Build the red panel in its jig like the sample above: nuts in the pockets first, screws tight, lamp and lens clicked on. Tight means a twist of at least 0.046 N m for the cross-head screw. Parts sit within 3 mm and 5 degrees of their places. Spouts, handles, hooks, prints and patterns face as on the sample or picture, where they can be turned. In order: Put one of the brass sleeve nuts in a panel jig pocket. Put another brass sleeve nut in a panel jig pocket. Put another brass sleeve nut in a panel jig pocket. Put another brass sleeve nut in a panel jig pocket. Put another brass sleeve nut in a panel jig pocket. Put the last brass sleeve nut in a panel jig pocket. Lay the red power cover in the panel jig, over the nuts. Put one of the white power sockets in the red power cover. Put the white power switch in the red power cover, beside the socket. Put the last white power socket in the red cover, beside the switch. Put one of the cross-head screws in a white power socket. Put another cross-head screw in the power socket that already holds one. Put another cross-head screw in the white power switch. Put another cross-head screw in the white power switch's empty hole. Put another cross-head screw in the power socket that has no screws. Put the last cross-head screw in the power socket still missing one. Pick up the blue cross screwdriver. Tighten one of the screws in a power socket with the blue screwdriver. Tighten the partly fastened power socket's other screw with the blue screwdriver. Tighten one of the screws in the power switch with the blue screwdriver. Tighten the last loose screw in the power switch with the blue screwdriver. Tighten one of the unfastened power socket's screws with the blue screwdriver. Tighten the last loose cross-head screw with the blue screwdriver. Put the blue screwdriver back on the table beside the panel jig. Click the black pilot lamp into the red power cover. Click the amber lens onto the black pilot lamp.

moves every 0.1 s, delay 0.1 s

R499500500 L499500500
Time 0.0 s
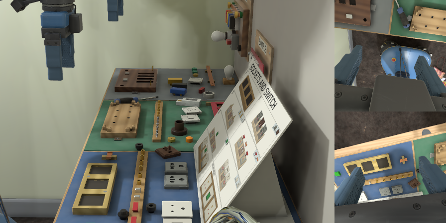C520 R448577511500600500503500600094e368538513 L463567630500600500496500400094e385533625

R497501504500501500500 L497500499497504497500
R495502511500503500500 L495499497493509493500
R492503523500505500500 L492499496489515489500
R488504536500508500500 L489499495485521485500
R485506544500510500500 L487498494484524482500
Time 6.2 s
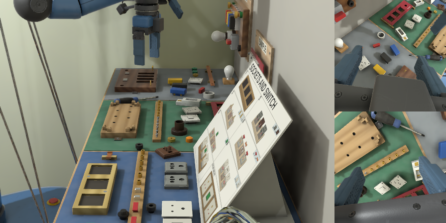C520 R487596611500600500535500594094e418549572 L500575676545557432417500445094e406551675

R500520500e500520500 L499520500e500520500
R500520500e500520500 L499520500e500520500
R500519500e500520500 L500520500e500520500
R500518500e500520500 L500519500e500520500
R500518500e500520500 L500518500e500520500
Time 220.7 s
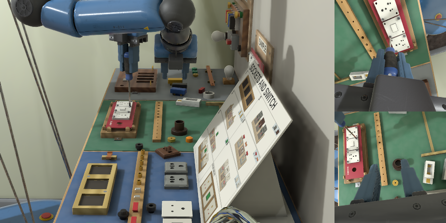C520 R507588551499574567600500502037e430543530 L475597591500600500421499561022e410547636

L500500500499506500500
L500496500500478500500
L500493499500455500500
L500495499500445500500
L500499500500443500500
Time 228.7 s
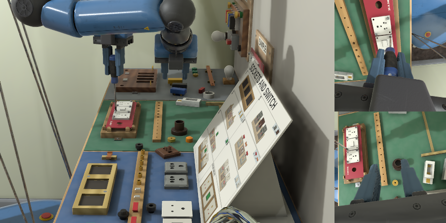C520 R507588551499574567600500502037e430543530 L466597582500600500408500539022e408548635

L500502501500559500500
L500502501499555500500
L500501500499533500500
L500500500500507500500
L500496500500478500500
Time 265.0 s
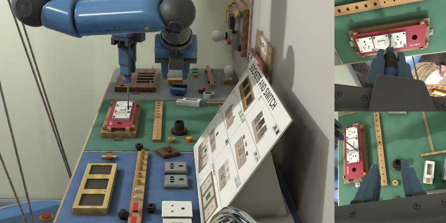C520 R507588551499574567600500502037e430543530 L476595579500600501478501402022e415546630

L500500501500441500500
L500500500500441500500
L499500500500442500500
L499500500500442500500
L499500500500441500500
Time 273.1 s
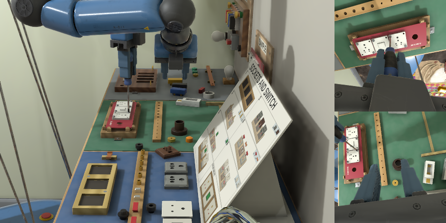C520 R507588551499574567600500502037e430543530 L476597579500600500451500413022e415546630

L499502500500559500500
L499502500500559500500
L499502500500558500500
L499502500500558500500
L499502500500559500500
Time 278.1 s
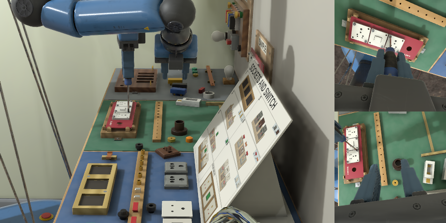C520 R507588551499574567600500502037e430543530 L476597579500600500507500400022e415546630

L500502500500555500500
L499502500500555500500
L499503500500556500500
L499503500500556500500
L499503500500555500500
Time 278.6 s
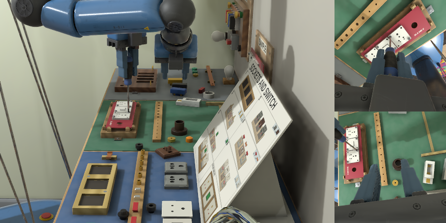C520 R507588551499574567600500502037e430543530 L476597579500600500417500444022e415546630

L499503500500555500500
L499503500500556500500
L499503500500556500500
L499503500500556500500
L499502501500552500500
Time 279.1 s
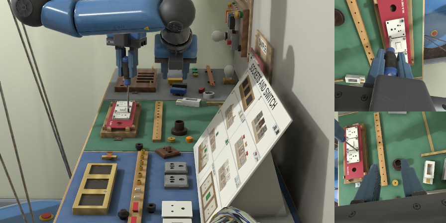C520 R507588551499574567600500502037e430543530 L475597579500600500410500544022e415546630

L500502501500531500500
L500500500500506500500
L500496500500478500500
L500493500500455500500
L501495500500445500500
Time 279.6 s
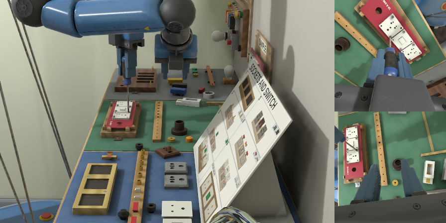C520 R508588551499574567600500502037e430543530 L475597579500600500429500570022e414546630

L501499500500443500500
L500500500500442500500
L500500500499442500500
L500501500499442500500
L500501500500446500500
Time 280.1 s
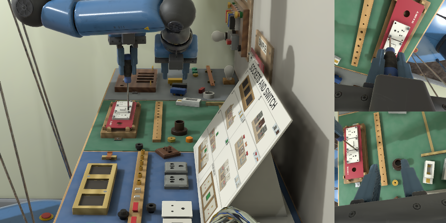C520 R507588551499574567600500502037e430543530 L476596579500600500405500469022e415546630

L500500500500466500500
L500500500500488500500
hold
hold
L500503500500501500500
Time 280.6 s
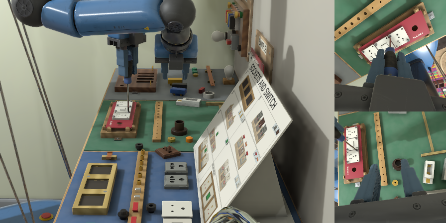C520 R507588551499574567600500502037e430543530 L476596579500600500433500425022e415546630

L500506500500504500500
L500504500500514500500
L500503500500525500500
L500503500500530500500
L500503500500529500500
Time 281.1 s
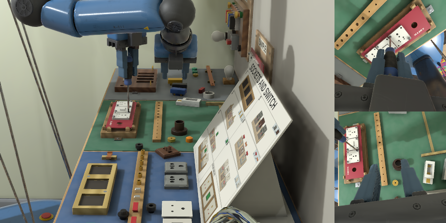C520 R507588551499574567600500502037e430543530 L476597579500600500419500441022e415546630

L500503500500522500500
L499503500500514500500
L499503500499510500500
L499503500499509500500
L500503500500508500500
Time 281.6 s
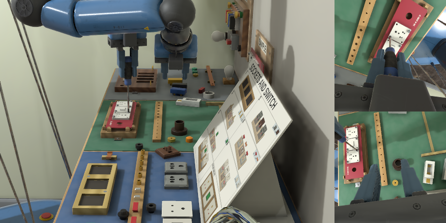C520 R507588551499574567600500502037e430543530 L476597579500600500404500472022e415546630

L500503500500508500500
L500503500500509500500
L499503500499509500500
L499503500499509500500
L500503500500509500500
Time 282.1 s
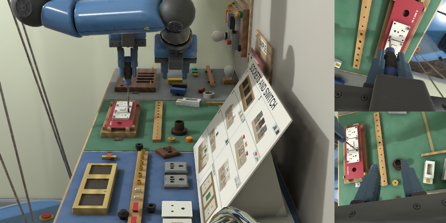C520 R507588551499574567600500502037e430543530 L476597579500600500401500487022e415546630

L500503500500508500500
L499503500499509500500
L499503500499515500500
L499503500500522500500
L499503500500524500500
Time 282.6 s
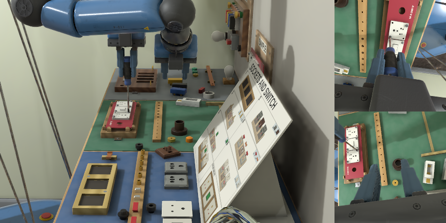C520 R507588551499574567600500502037e430543530 L476597579500600500400500506022e415546630

L500503500500523500500
L500500500500495500500
hold
L500500500500496500500
hold
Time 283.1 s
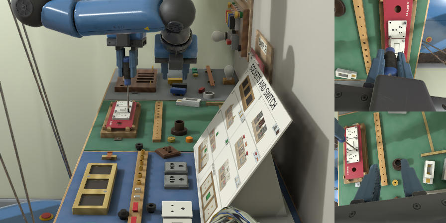C520 R507588551499574567600500502037e430543530 L476597579500600501402500517022e415546630

hold
L500500500499492500500
L500500501499485500500
L500497500499489500500
L500493500500492500500
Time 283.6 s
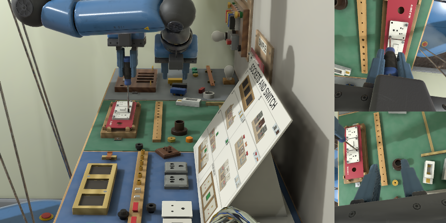C520 R507588551499574567600500502037e430543530 L476597579500600500400500504022e415546630

L499494499500477500500
L498497498500458500500
L497499497500449500500
L496500495500447500500
L494500493500447500500
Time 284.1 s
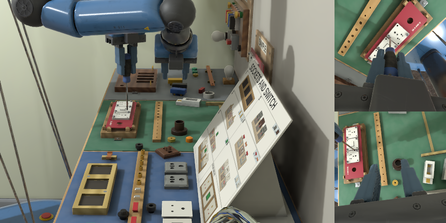C520 R507588551499574567600500502037e430543530 L475595578500600500419500442022e414546630

L492499492500447500500
L491499492500448500500
L491500492500447500500
L491500492500447500500
L492500493499447500500
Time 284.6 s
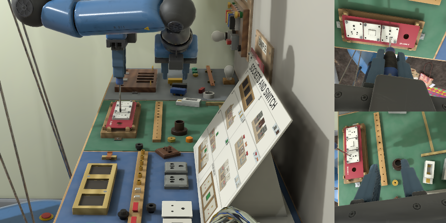C520 R507588551499574567600500502037e430543530 L470595573500600501507501400022e414546629

L492500494499447500500
L493499495500447501500
L495499496500447501500
L497500498500447500500
L498500499500447500500
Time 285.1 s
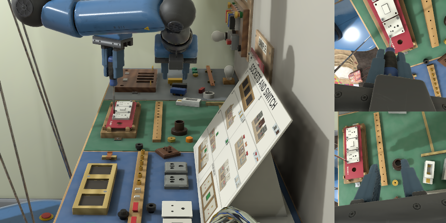C520 R507588551499574567600500502037e430543530 L467595571500600500588501453022e413546628

L499500500500451500500
L500503500500470500500
L500507500500492500500
L500505500500511499500
L500503500500524499500
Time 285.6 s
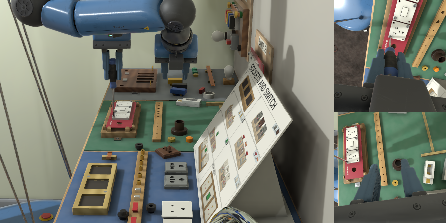C520 R507588551499574567600500502037e430543530 L467597570499600500600500505022e413546628

L500502500500530500500
L500502500500533500500
L500502500500541500500
L500502500500549500500
L501502500500553500500
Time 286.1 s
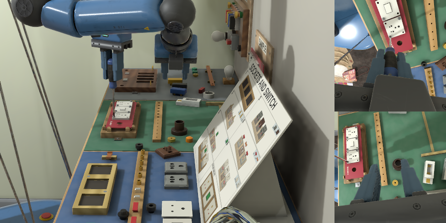C520 R507588551499574567600500502037e430543530 L467597570500600500582500443022e413546628

L501502500500554500500
L500502500500553500500
L500502500500553500500
L500502499500554500500
L500502499500554500500
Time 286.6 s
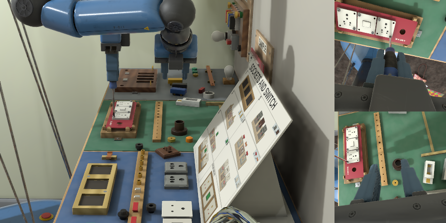C520 R507588551499574567600500502037e430543530 L467597570500600500495500400022e413546628

L500502500500553500500
L500502500500553500500
L500502500500554500500
L500502500500554500500
L499502500500553500500
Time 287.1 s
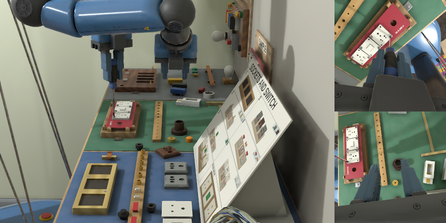C520 R507588551499574567600500502037e430543530 L467597570500600500413500451022e413546628

L499502500499553500500
L499502500499554500500
L499502500500554500500
L499502500500553500500
L500502500500553500500
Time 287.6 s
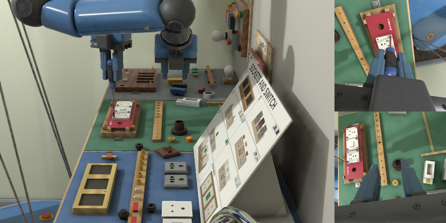C520 R507588551499574567600500502037e430543530 L466597570500600500412500548022e413546628

L500502501499554500500
L500502501499550500500
L500501500500530500500
L500499500500506500500
L500496500500477500500
